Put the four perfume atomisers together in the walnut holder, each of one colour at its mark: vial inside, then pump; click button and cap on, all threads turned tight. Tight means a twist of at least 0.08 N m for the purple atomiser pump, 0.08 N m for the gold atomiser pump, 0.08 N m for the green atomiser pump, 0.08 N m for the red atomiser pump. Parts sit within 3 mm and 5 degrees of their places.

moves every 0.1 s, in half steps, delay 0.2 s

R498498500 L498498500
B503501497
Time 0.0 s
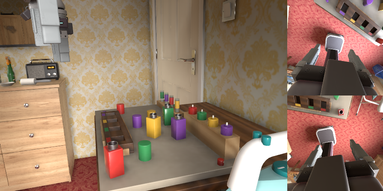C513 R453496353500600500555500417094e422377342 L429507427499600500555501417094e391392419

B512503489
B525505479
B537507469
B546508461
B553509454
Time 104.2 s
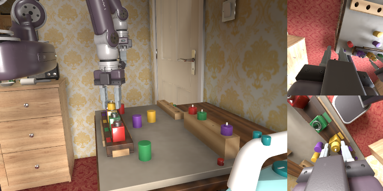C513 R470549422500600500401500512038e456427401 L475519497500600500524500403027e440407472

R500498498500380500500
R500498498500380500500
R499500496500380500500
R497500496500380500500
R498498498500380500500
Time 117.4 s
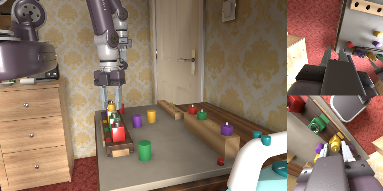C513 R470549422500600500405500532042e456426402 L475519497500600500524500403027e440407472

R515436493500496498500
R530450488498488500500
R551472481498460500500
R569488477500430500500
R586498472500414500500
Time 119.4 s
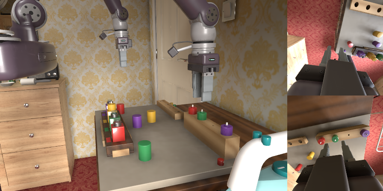C513 R542539400500600500525500403042e490441379 L475519497500600500524500403027e439406472

hold
hold
hold
R498516500
R498534500
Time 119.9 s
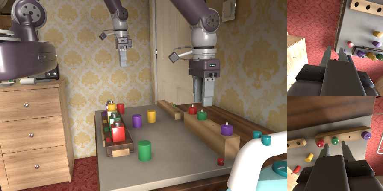C513 R542542400500600500525500403042e491443379 L475519497500600500524500403027e439407472

R500542498
R500538498
R498530498
R496520499
R498510498
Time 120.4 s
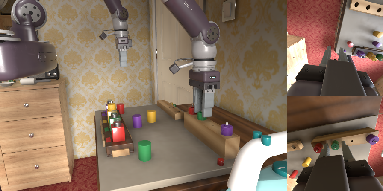C513 R543551400500600500525500403042e493449380 L475519497500600500524500403027e439407472

hold
hold
R498498498500500500460
R498498498500500500460
R498498498500500500460
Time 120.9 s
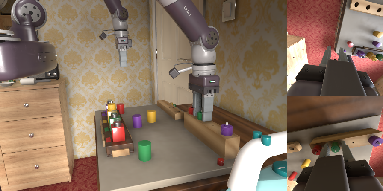C513 R543553400500600500525500403042e493451380 L475519497500600500524500403027e439407472

hold
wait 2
R500468498
R500436498
R498418498
R491416498
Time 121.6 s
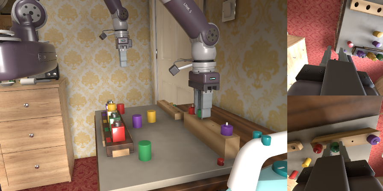C513 R543549400500600500525500403027e493450380 L475519497500600500524500403027e439407472

R469426498
R441444502
R417462503
R401476505
R395482504
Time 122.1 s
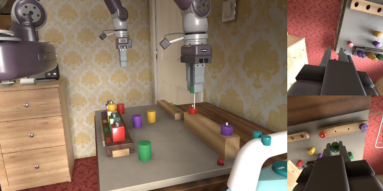C513 R534531401501600500525500403027e486432379 L475519497500600500524500403027e440407472

R392482502
R392482502
R393484504500500502500
R395484504
R394484502
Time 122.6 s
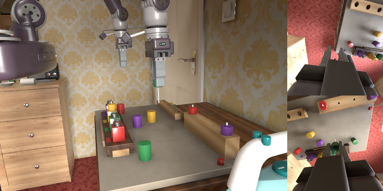C513 R507527402501600500525500403027e470416380 L475519497500600500524500403027e440407472

R394484502
R396486503
R417500503
R441516500
R469528500
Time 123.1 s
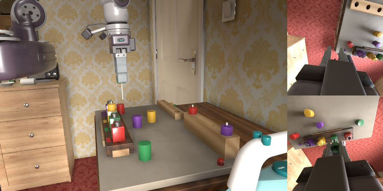C513 R478524403501600500525499403027e452406380 L474519497500600500524500403027e440407472

R489532498
R498520498
hold
hold
hold
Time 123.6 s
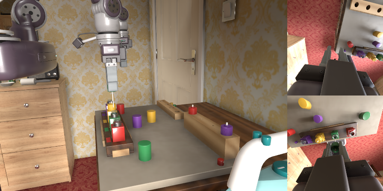C513 R475529403500600500525500403027e453409383 L475519497500600500524500403027e440407472

hold
R500514498
R502532498
R502546498
R500554498
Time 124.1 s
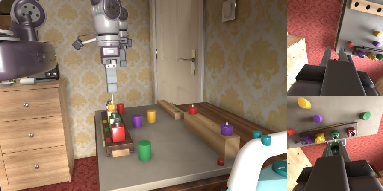C513 R475533403500600500525500403027e455411385 L475519497500600500524500403027e440407472

R498550498
R498538498
R498520498
hold
hold
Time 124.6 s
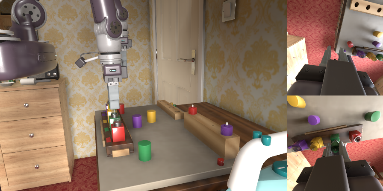C513 R475544403500600500525500403027e460420389 L475519497500600500524500403027e440407472

hold
R500510498
R500520498
R498522498
R498518498
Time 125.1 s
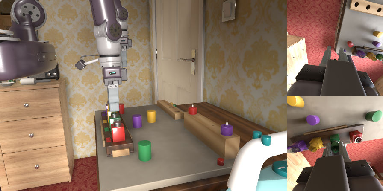C513 R475546403500600500525500403027e461421390 L475519497500600500524500403027e440407472

R497510496
hold
hold
hold
R500502498500544500500
R500502498500588500500
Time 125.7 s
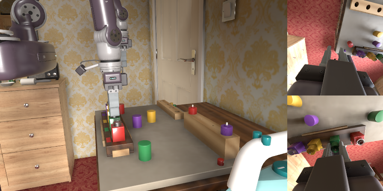C513 R474548403500600500525500403027e462424391 L475519497500600500524500403027e440407472

R500502498502606500500
R498502498502608500500
R498502498500608500500
R500502498500606500500
R500502498502608500500
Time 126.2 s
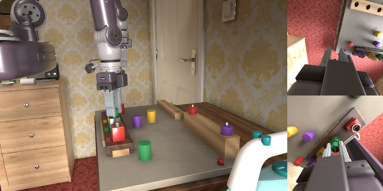C513 R474548403500600500447500415027e462424391 L475519497500600500524500403027e440407472

R498502498502608498500
R498502500500608498500
R500502500500608500500
R500502500502608500500
R500502498502600498500
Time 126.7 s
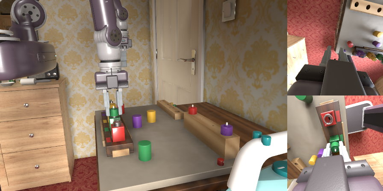C513 R474549403500600499401500489027e462424391 L475519497500600500524500403027e440407472

R500502498500564498500
R500502500500524500511
hold
hold
hold
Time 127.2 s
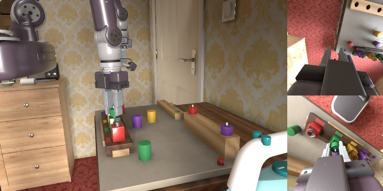C513 R474549403499600500416500554032e462424391 L475519497500600500524500403027e440407472

R497496496500492498500
R497496496500452500500
R500498498500406500500
R500500498500384500500
R500498500500380500500
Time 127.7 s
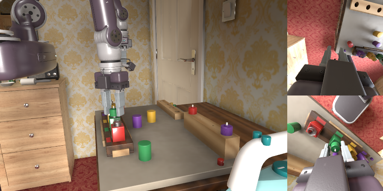C513 R474549403500600499409500541038e462424391 L475519497500600500524500403027e440407472

R500498498500380500500
R497500496500380500500e500500498
R498500498500380500500
R498498498500380500500
R500498498500380502500e502500498 Le500498500
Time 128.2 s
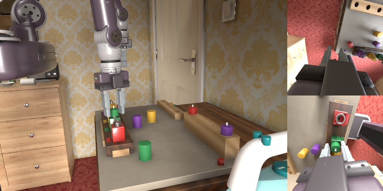C513 R475549403500600500423500436038e462424392 L475519497500600500524500403027e439407472

R499500496500380502500
R498498498500380500500
R498498498500380498500
R500498498500380500500
R500498498500380500500
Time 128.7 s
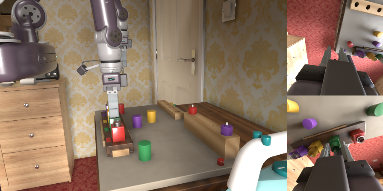C513 R475549403500600500524500403038e462424391 L475519497500600500524500403027e439407472

R500498498500380500500
R498500498500380500500
R498500498500380500500
R497498496500380500500
R500498498500380498500
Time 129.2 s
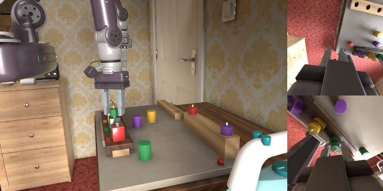C513 R475549403500600500598500479038e463424391 L475519497500600500524500403027e439407472

R500498498500380498500
R500498498500380500500
R500498498500380500500
R498498498500380500500e497502495 Le500498500
R498498498500380500500
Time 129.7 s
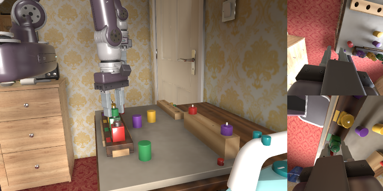C513 R475548403500600500552500585038e463424392 L475519497500600500524500403027e439407472

R500498498500380500500
R497500496500388500500
R497500496500430500500
R500498498502476500462
hold
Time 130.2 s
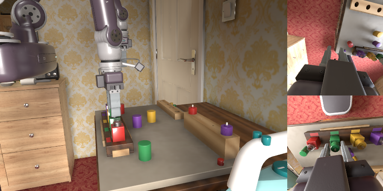C513 R474549403500600499457500590038e462424391 L475519497500600500524500403027e439407472

R500498498500500500500
hold
hold
hold
R500498500502550500500
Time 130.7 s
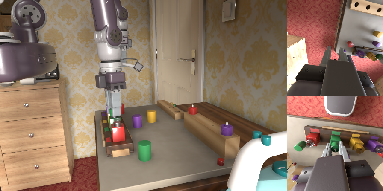C513 R474549403500600499447500585027e462424391 L475519497500600500524500403027e439407472

R500498498502600500500
R500498498500618500500
R500498498500620500500
R500500498500620498500e496502499 Le500498500
R500500498500620498500
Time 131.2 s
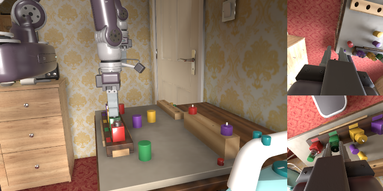C513 R474549403499600500503500600027e463424391 L475519497500600500524500403027e439407472

R500498500500620500500
R500498498500620500500
R500498498500620500500
R500498498500620500500
R500498498500620500500
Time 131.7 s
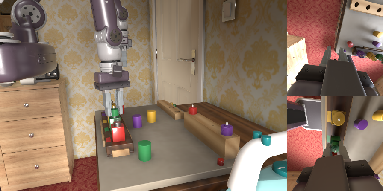C513 R474549403500600500595500530027e462424391 L475519497500600500524500403027e440407472

R500500498500620498500
R498500498500620498500
R498498498502620500500
R500498498502620500500
R500498498500620500500
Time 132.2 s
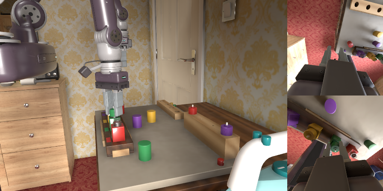C513 R474549403500600500569500427027e463424392 L475519497500600500524500403027e440407472

R500500498500620500500
R500498498500620500500
R500498498500620500500
R500500498500620498500
R498500498502620498500
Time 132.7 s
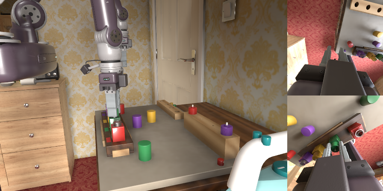C513 R475549403499600500464499407027e463424392 L475519497500600500524500403027e440407472

R498498498502620498500
R500498498500620500500
R500498500500620500500
R500498498500620500500
R500498498502612498500
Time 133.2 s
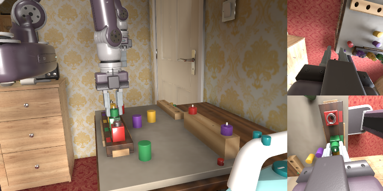C513 R474549403500600500402500481027e463424392 L475519497500600500524500403027e440407472

R500498498502570498500
R498498498500526500511
hold
hold
R500500498
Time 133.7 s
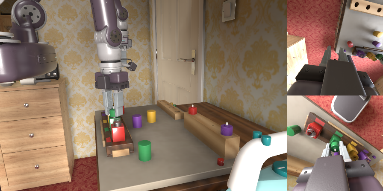C513 R474549403499600500416500554038e463424392 L475519497500600500524500403027e440407472

R500500498500492500500
R500498498500450500500
R498498498502404500500
R498498498502384500500
R500498498500380500500
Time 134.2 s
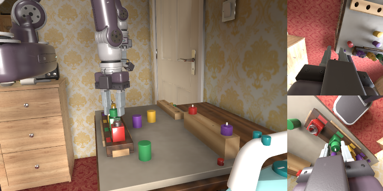C513 R475549403500600500402500520038e463424392 L475519497500600500524500403027e440407472

R500498498500380500500
R498500498500380500500
R497500496500380500500
R497498496500380500500
R500498498500380500500
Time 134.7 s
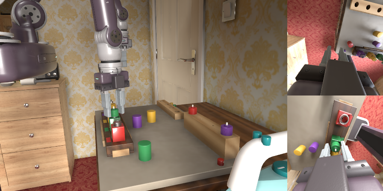C513 R475549403500600500431500428038e463424392 L475519497500600500524500403027e440407472

R500498498500380500500
R500500498500380500500
R498500498500380500500
R498498498500380500500
R498498498500380500500
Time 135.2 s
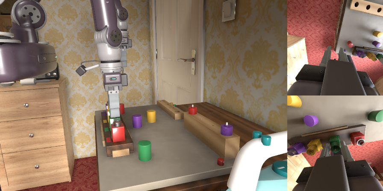C513 R475549403500600500545500411038e463424392 L475519497500600500524500403027e440407472

R500500498500380500500
R500500498500380500500
R500498498500380500500
R500498498500380500500
R498498498500380500500
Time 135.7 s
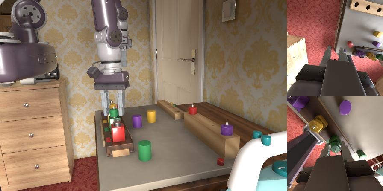C513 R475549403500600500600500491038e464424393 L475519497500600500524500403027e440407472

R498498498500380500500
R499498496500380500500
R499500496502380500500
R498500498502380500500
R498498498500380500500
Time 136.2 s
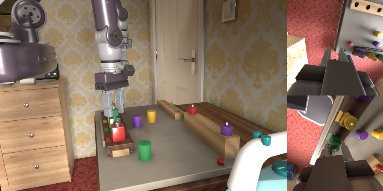C513 R475549403499600500552501586038e464423393 L475519497500600500524500403027e440407472

R500498498500380498500
R500498498500388500500
R498498498500430500500
R498500498502476500462
hold
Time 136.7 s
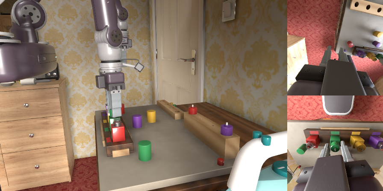C513 R475549403500600499451500587038e464423393 L475519497500600500524500403027e440407472

R499498496
hold
hold
hold
R498498498500550500500
R498498498500600500500
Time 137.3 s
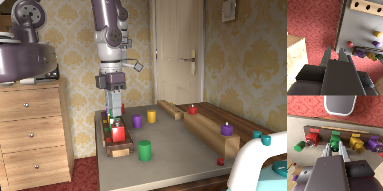C513 R475549403500600500447500585027e464423393 L475519497500600500524500403027e440407472

R500500498500618500500
R500500498500618500500
R498498498500620500500
R498498498500620500500
R498498500500620500500
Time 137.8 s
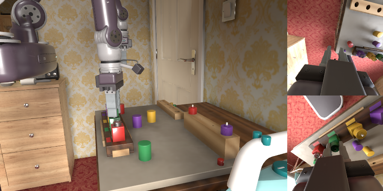C513 R475549403500600500525500597027e465423393 L475519497500600500524500403027e440407472

R498500500500620500500
R500498500500620500500
R500498498502620500500
R498500498502622500500
R500500500502622500500e502502502
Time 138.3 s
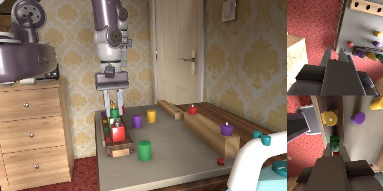C513 R475549403500600499598500520027e465423394 L475519497500600500524500403027e440407472

R500498500500620500500
R500498500500620500500e498500498 Le500500500
R500500500500620500500
R500498498502620498500
R500498498502620498500e498500498 Le500498500
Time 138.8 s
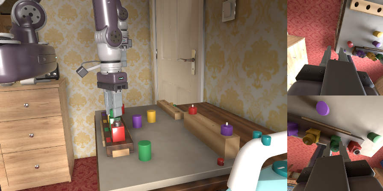C513 R474549403499600499550500414027e466423394 L475519497500600500524500403027e439407472

R500500498500620498500
R500498498500618500500
R500498498500618498500e497502496 Le500498500
R500498498500620498500
R500498498502622498500
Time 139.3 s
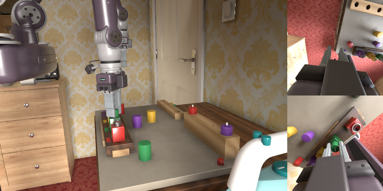C513 R474549403500600500454500411027e466423394 L475519497500600500524500403027e440407472

R500498498502620500500
R500498498500620500500
R500500498500620500500
R500500498500612498500e495502497 Le500498500
R500498498500570498500
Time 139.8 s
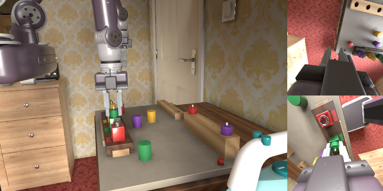C513 R474549403500600500400500503027e465423394 L475519497500600500524500403027e440407472

R500498498500526500511
hold
hold
hold
R497498496500490500500
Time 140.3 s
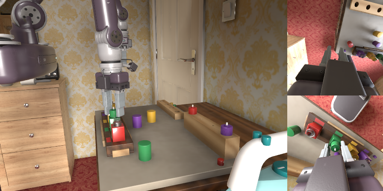C513 R475549403499600500416500554038e465424393 L475519497500600500524500403027e440407472

R497498496500452500500
R498500498502410500500
R500500498502388500500
R499498496500384500500
R500498498500384498500
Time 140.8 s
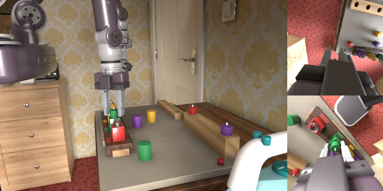C513 R474549403500600500401500512038e465424393 L475519497500600500524500403027e440407472

R498498498500384500500
R498500498500386500500
R500500498500386500500
R500498498500384500500
R498498498500384500500
